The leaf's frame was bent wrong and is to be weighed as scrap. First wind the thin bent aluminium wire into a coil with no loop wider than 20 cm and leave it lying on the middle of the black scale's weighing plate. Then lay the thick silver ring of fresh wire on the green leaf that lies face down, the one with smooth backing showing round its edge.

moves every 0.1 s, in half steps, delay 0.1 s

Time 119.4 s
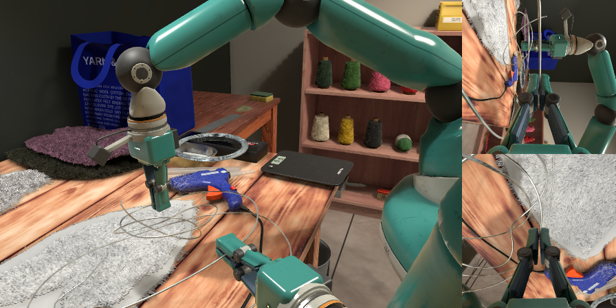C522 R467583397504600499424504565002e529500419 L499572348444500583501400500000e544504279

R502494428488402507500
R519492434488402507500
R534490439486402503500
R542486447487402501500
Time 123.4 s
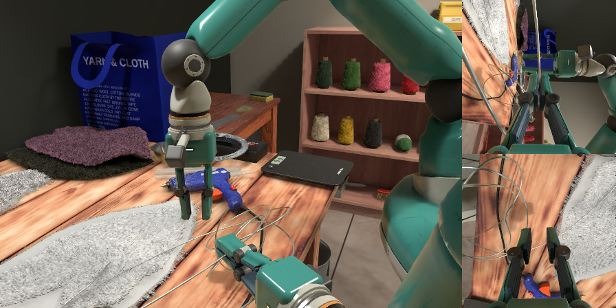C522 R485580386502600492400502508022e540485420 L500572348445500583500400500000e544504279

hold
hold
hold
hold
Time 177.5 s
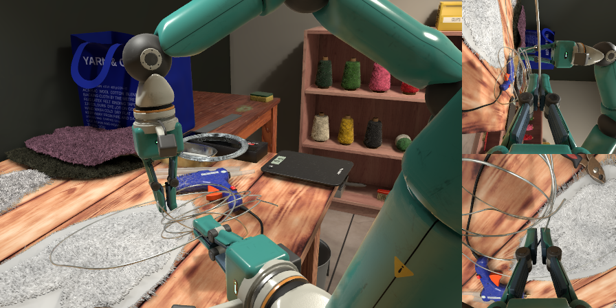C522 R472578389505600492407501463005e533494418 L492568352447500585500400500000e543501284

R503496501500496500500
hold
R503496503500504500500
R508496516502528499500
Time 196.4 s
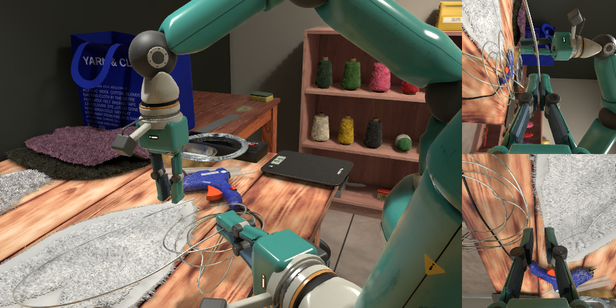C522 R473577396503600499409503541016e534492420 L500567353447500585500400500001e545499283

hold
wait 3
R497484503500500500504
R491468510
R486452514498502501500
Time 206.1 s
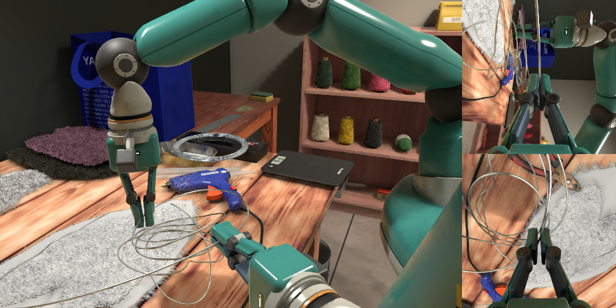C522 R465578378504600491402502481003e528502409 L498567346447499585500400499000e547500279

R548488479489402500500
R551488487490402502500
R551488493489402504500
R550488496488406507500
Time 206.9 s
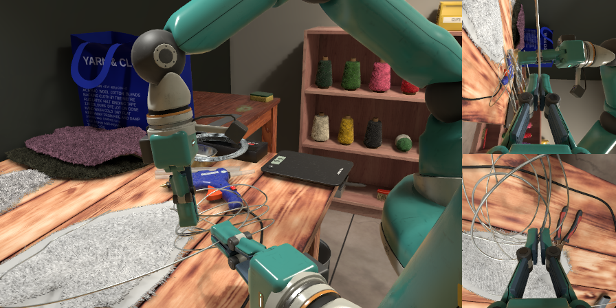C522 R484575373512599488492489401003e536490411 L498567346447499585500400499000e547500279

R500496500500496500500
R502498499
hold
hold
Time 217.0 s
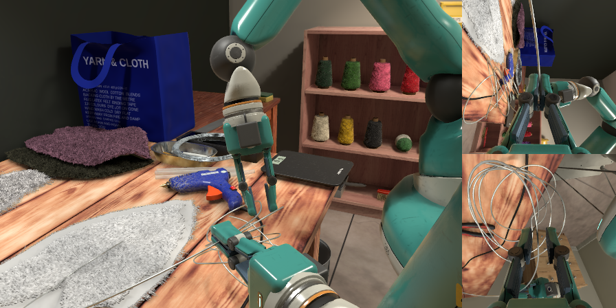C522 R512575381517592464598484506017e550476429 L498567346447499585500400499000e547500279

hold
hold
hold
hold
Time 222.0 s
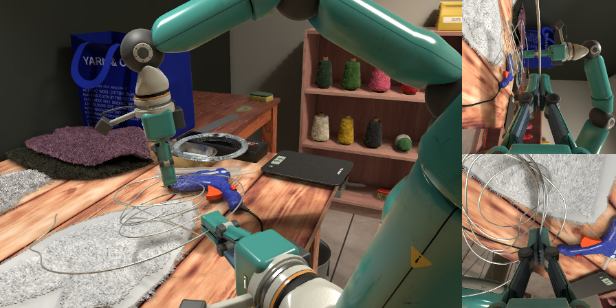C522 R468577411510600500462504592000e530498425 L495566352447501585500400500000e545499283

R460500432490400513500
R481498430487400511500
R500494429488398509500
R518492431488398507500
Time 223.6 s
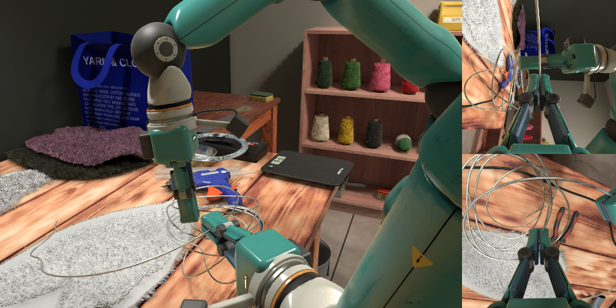C522 R484573372512599488495489401000e536489411 L495566352447500584500400500000e545499283

hold
hold
hold
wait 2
R498498507505526496500
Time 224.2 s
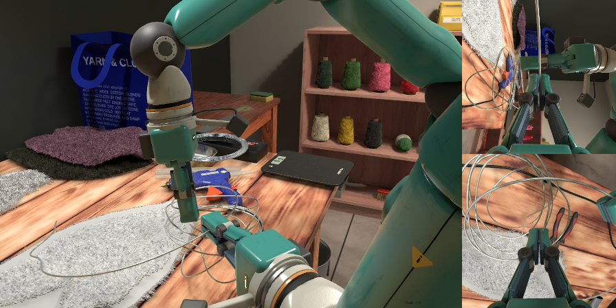C522 R484573372513598488496488401000e536489411 L495566352446501584500400500000e545499283

R493500516508558493500
R489500521510578492500
R487500527512590493500
R489500532510596494500
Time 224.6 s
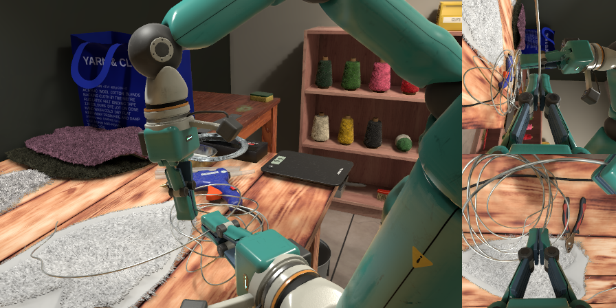C522 R483573374513598488466493406000e536490412 L495566352447500585500400500000e545499283

R492500535507598497500
R496498538509598501500
R498498539509596501500
R501498536509586501500
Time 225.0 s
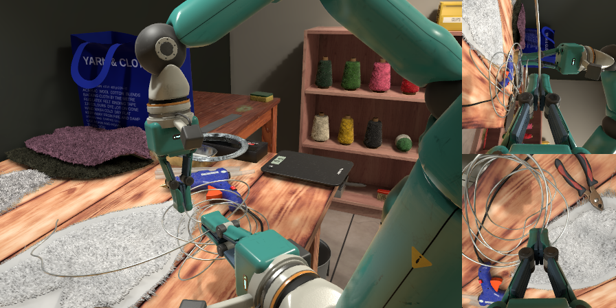C522 R480574381508599488412501453000e537488417 L495566352447500585500400500000e545499283

R504498531510570498500
R503498518506540498500
R502498506502514499500
R502496499
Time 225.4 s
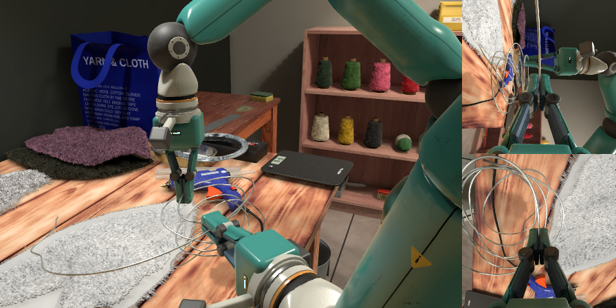C522 R481574389502600492401503510000e539486420 L495566352447500585500400500000e545499283

hold
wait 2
R502498499500502500522
hold
hold
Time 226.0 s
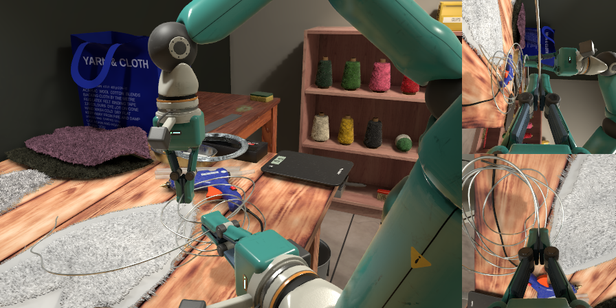C522 R481574389502600492401503512000e539486420 L495566352447500585500400500000e545499283

R500496500
hold
hold
hold
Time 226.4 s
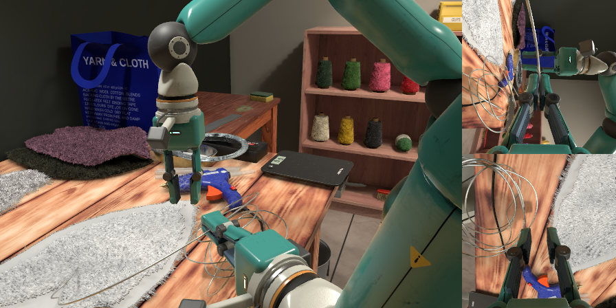C522 R481574389502600492401503513022e539486420 L495566352447500585500400500000e545499283

hold
hold
hold
hold
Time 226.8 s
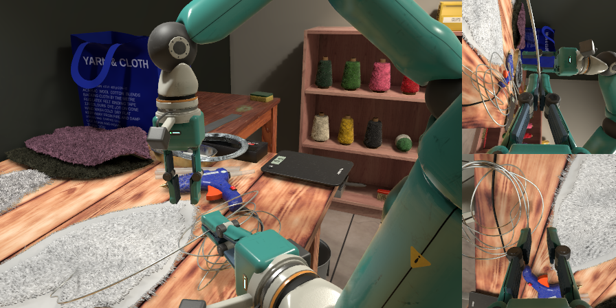C522 R481574389502600492401503513022e539486420 L495566352447500585500400500000e545499283

hold
hold
hold
hold
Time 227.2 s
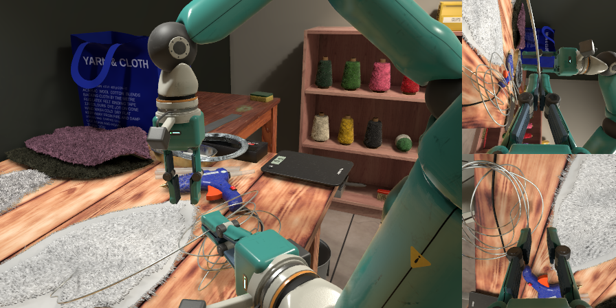C522 R481574389502600492401503513022e539486420 L495566352447500585500400500000e545499283

hold
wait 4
R495484504501500502497
R489468511501502502497
R484452515500512500497
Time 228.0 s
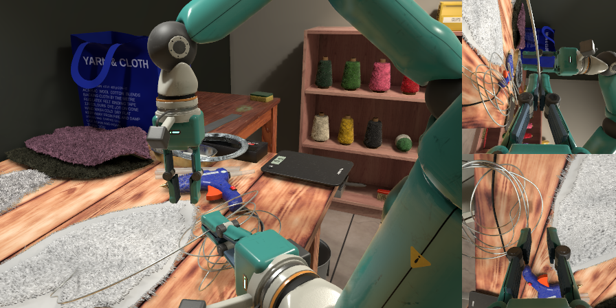C522 R480573389501600493401502513022e539485420 L495566352447500585500400500000e545499283

R487448516499526496500
R504464505496558491500
R525484492497590486500
R534494489498604484500
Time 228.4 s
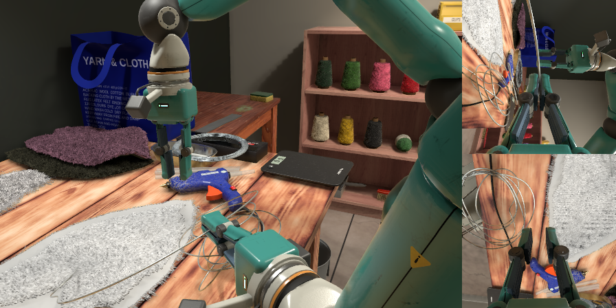C522 R478564392502600491407506536019e541484422 L495566352447500585500400500000e545499283

R534494489497608482500
R536492488498608479500
R534492487499608477500
R534494487501606476500
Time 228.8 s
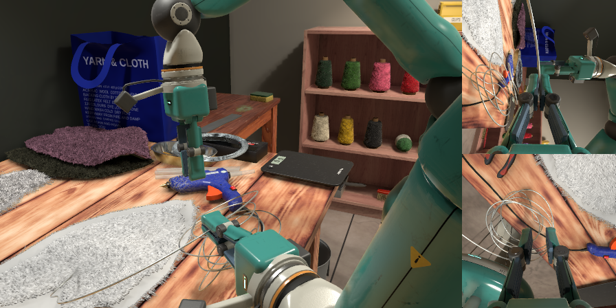C522 R486563389507599485463516592019e544481423 L495566352447500585500400500000e545499283

R534494487503606475500
R536494488504606473500
R536492488504606471500
R534492489505606470500
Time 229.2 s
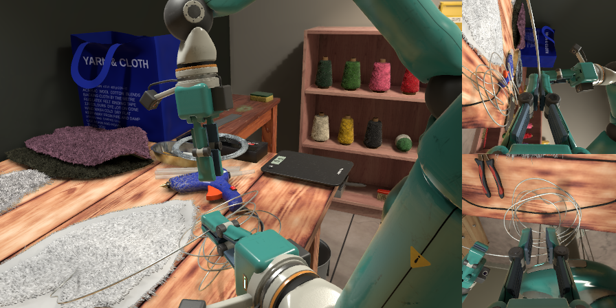C522 R493562386511597480544513589019e547478425 L495566352447500585500400500000e545499283

R534494487507604469500
R534494487508604467500
R535500486510600466500
R538518481508584471500
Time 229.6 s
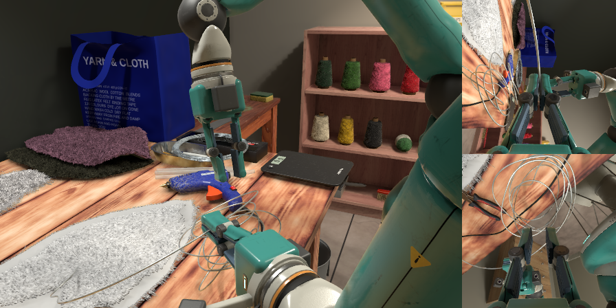C522 R500561383516595474595492530019e551476426 L495566352447500585500400500000e545499283

R540538476506562478500
R533540481504534488500
R520532486
R510516494
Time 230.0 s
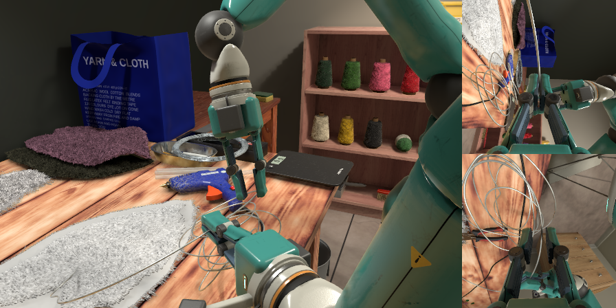C522 R508568379518594471595476482019e551475426 L495566352447500585500400500000e545499283

R504502499500500500500
hold
hold
R502498499500500500481
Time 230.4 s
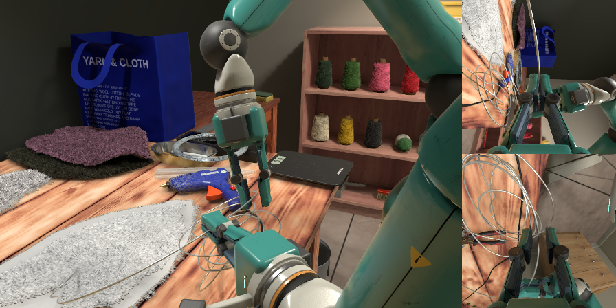C522 R509570378518594470595476481019e550476425 L495566352447500585500400500000e545499283

hold
hold
hold
hold
hold
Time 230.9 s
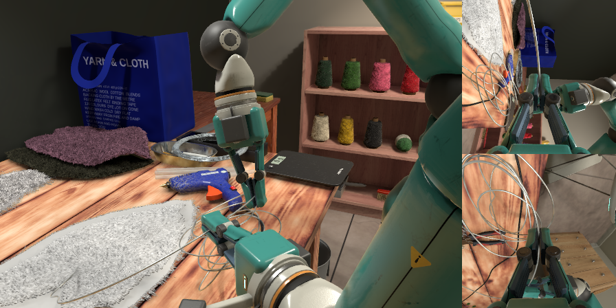C522 R509571378518594470595476481003e550476425 L495566352447500585500400500000e545499283

hold
hold
L500498500500500500513
hold
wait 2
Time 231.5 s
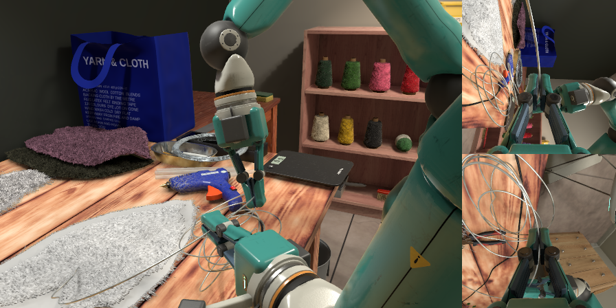C522 R509571378518594470595475481000e550476425 L495566352448500585500400500004e545499283

hold
hold
hold
R499498520498488501500 L503496501501500502500
R495500543497474503500
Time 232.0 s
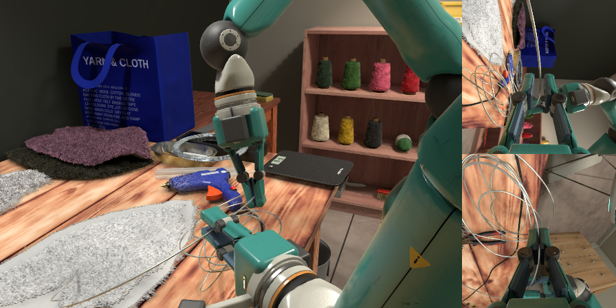C522 R509571378518594470595476481000e550476425 L495566352448500585499400500014e545499283

R488504563498460507500 L504496500
R482506576499450509500 L506498500
R475508579497446510500 L508498499
R469510574498444512500 L509498501
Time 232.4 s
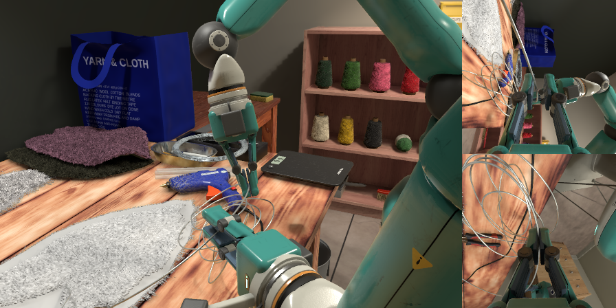C522 R507572391522594475597480509000e549477430 L496566352447500585500400500014e545499283

R462508568501446514500 L509496501
R458504564502446516500 L509494501
R452502559500446515500 L511492500
R448502553498446516500 L511490500
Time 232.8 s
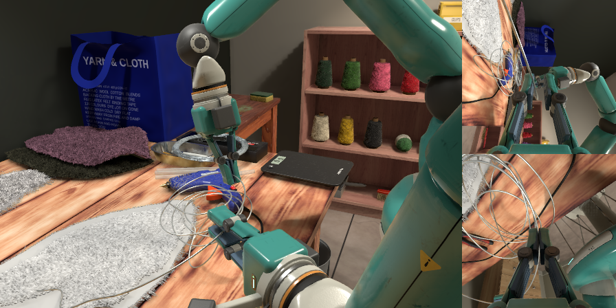C522 R498574406521596483587489548000e546481434 L497566352447500585500400500014e545499283

R439502541496446517500 L509490501
R433502531496446517500 L509490501
R429502521495446515500 L507492502
R430502514494448513500 L504492500
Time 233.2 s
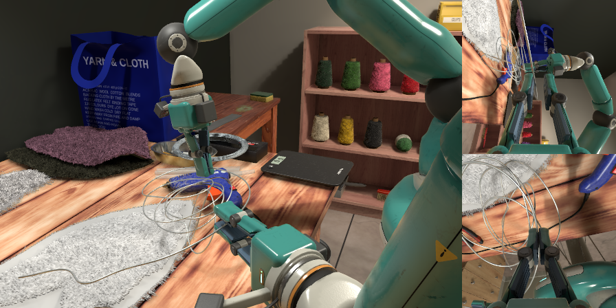C522 R487575415517598487565499576000e540488435 L499565352447500585500400500014e546497283

R443502507495458509500 L504494500
R460502501498470505500
R478500500500484504500
R494498500499494503500
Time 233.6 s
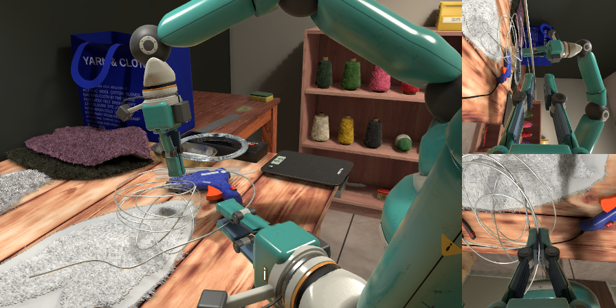C522 R472576418514598488533507594000e533497432 L500564352447500585500400500014e547496283

R502496499
hold
hold
hold
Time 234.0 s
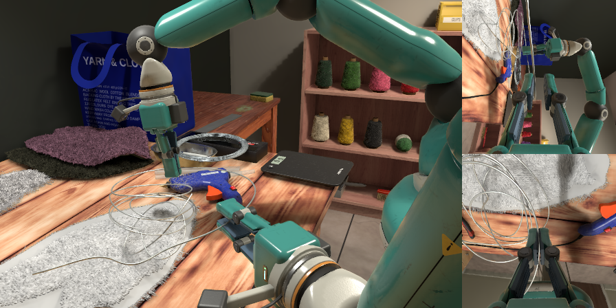C522 R471576418513598488530507595000e532498432 L500564352448500585500400500014e547496283

hold
hold
hold
L502496499500500500486
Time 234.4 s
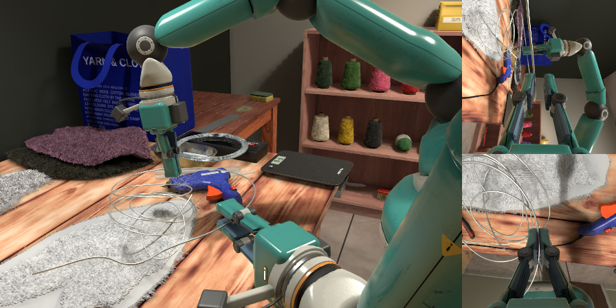C522 R471576418513598488530507595000e532497432 L500564352448500585500400500014e547497283

hold
hold
hold
hold
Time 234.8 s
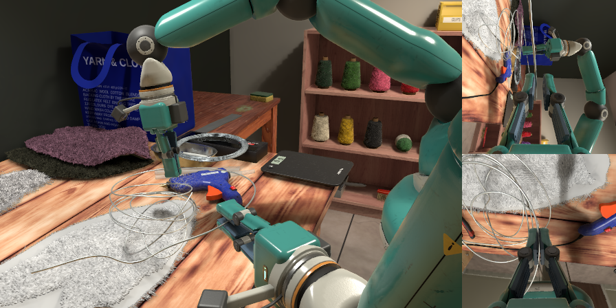C522 R471576418513598488530507595000e532497432 L500564352448500585500400500006e547496283

hold
hold
hold
hold
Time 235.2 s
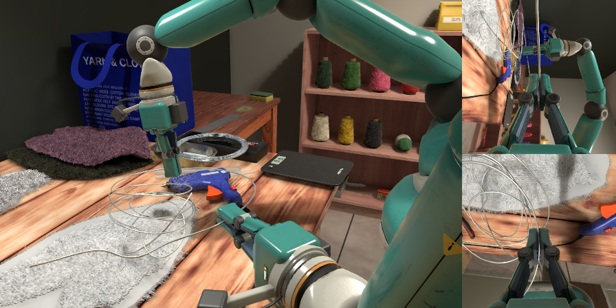C522 R471576418513598488530507595000e532497432 L500564352448500585500400500001e547496283

R489498489501480502500 L503498501
R477500475500458504500
R463500454500434506500 L504498500
R455500440502416510500 L507498502
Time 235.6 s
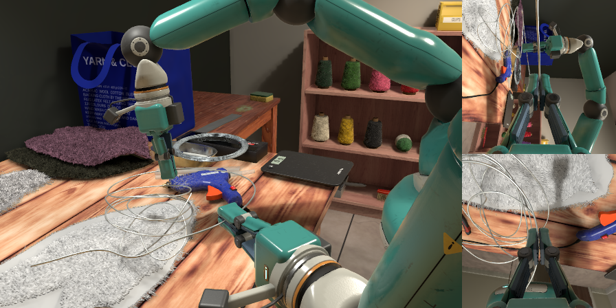C522 R469576415513599490515508598000e530500429 L500564352447500585500400500001e547496283

R459500432500408511500
R465500428498406512500 L506498500
R473502427496404512500 L507498502
R482500426494404513500 L506496500
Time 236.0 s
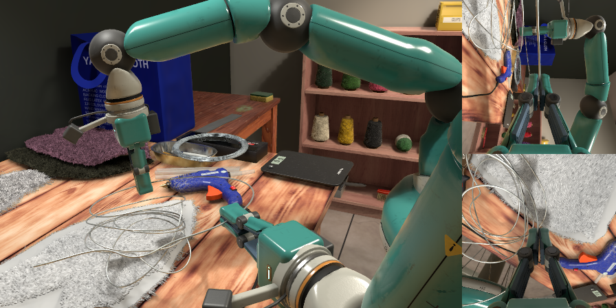C522 R460576402511599497459507591000e524511415 L501564353447500585500400500001e547496283

R486498426492406512500 L506496500
R492498426491406510500
R505498431490404508500 L504498500
R519496439488404507500
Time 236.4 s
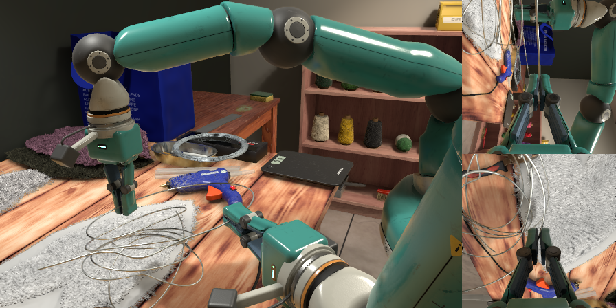C522 R456577384503600498406504534003e523515405 L502564353447500585500400500001e547496283

R535492452486404503500
R545488461487404501500
R548486470491404499500
R553486477491404499500
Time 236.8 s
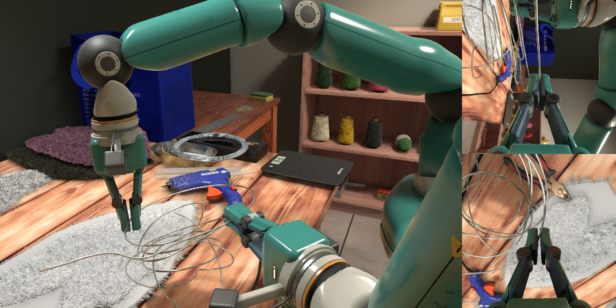C522 R463576372505600491407501464003e526508404 L502564353447500585500400500001e547496283

R555484483489404500500
R555482491488404503500
R555478498487406505500
R550478502488408507500
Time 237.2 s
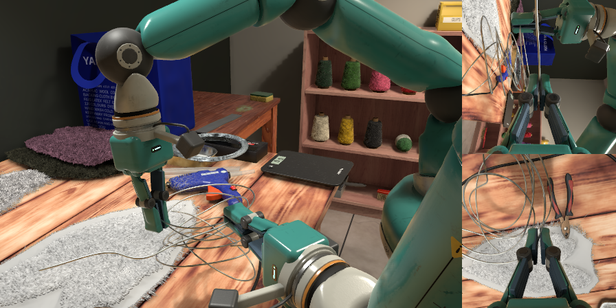C522 R473574369510599490446497416003e531498405 L502564353447500585500400500001e547496283

R541482505490424506500
R528490506493444505500
R515494505496470501500
hold
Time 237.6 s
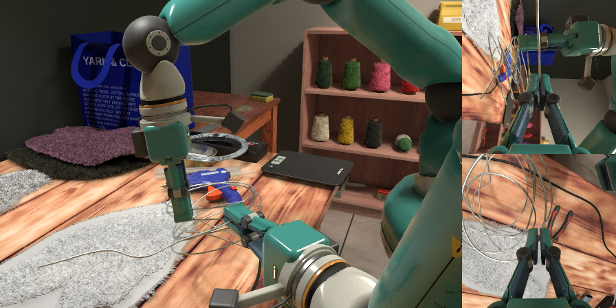C522 R483571369512599489507488401003e536490409 L502564353447500585500400500001e547496283

R502496499500496500500
hold
hold
hold
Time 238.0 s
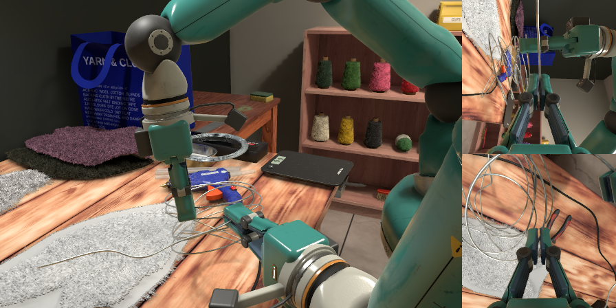C522 R483570369513599489511487401003e536490409 L502564353447500585500400500001e547496283

hold
R501498502500502500500
R495500509503526497500
R489500515506554493500
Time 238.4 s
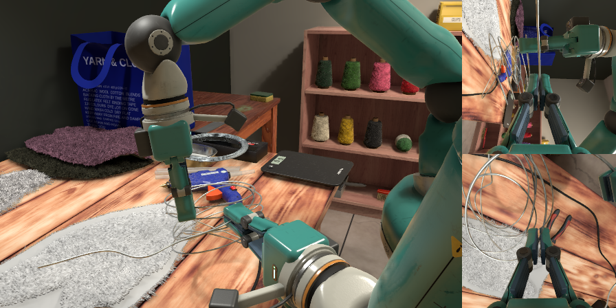C522 R483570369513599489511487401003e536490409 L502564353447500585500400500001e547496283

R484502526510576492500
R483502533512590491500
R484502536510596492500
R488502541508598493500
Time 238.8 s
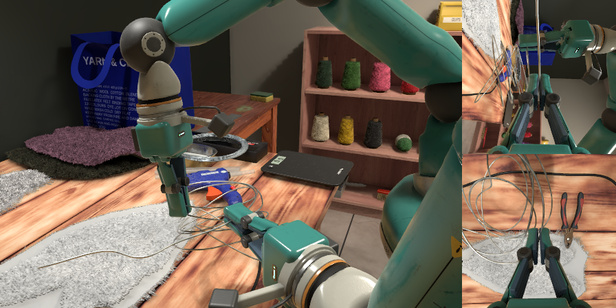C522 R480571375512599488456495410002e535492411 L502564353447500585500400500001e547496283

R492502544507598495500
R492502546508596499500
R496502545509584501500 L503496501
R499502537506568500500
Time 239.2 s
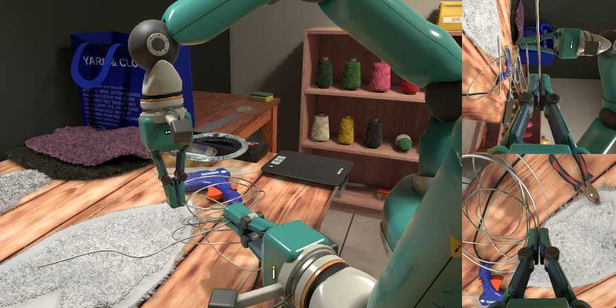C522 R477573384506599487406501465000e536489418 L502564353447500585500400500001e547496283

R502498521504540500500
hold
hold
hold
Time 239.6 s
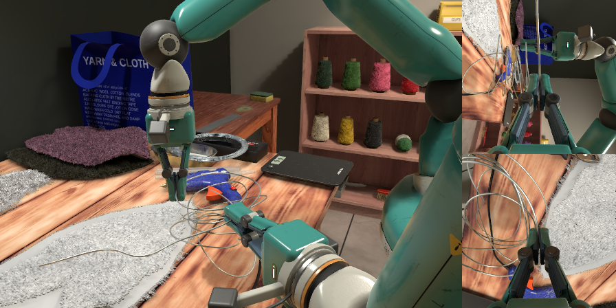C522 R477573389502599489400502497000e538487421 L502564353447500585500400500001e547496283

R500498500500500500500
R500498500500500500522
hold
hold
hold
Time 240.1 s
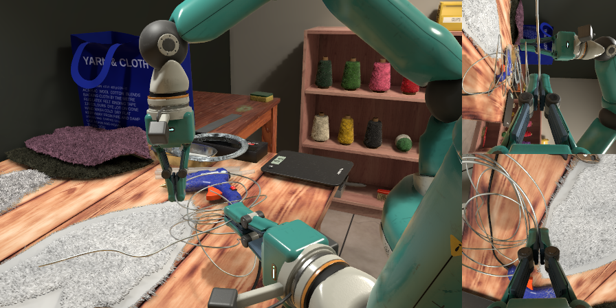C522 R477573389502599489400502497001e538488421 L502564353447500585500400500001e547496283

hold
hold
hold
hold
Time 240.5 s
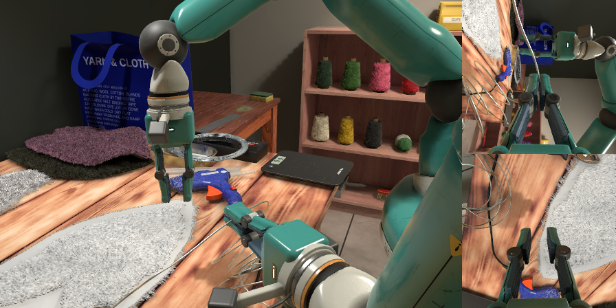C522 R477573389502599489400502497022e538488421 L502564353448500585500400500001e547496283

hold
hold
hold
hold
